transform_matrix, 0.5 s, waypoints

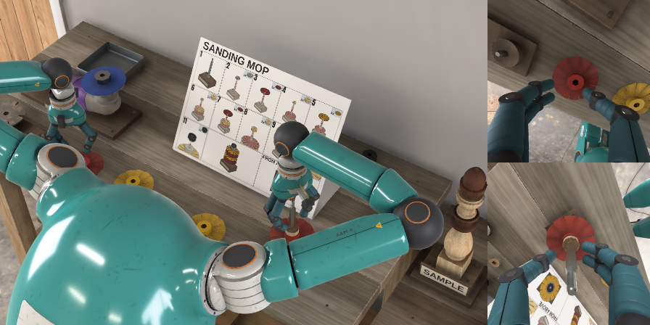R 369 -159 116, 1 -1 -100, -89 46 -1, 39, tips 0 -28 145, 12 28 146, -12 29 147. L 301 436 64, -1 1 -100, 42 -91 -1, 42, tips 0 30 146, 12 -29 147, -12 -29 147. Base. Camera -601 -761 1468, 56 42 -72, 57 -82 -3
right matrix: -0.465 -0.885 0.006 0.369 -0.885 0.465 -0.014 -0.159 0.010 -0.012 -1.000 0.116; gripper: 0.039; thumb: 0.000 -0.028 0.145; index: 0.012 0.028 0.146; middle: -0.012 0.029 0.147
left matrix: 0.906 0.424 -0.006 0.301 0.424 -0.906 0.008 0.436 -0.002 -0.009 -1.000 0.064; gripper: 0.042; thumb: 0.000 0.030 0.146; index: 0.012 -0.029 0.147; middle: -0.012 -0.029 0.147
base: 0.000 0.000 0.000

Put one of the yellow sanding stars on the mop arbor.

right matrix: -0.505 -0.863 0.017 0.325 -0.863 0.505 -0.009 0.011 -0.001 -0.019 -1.000 0.074; gripper: 0.042; thumb: 0.000 -0.030 0.145; index: 0.012 0.029 0.147
left matrix: 0.906 0.424 -0.006 0.301 0.424 -0.906 0.007 0.436 -0.003 -0.009 -1.000 0.063; index: 0.012 -0.030 0.147
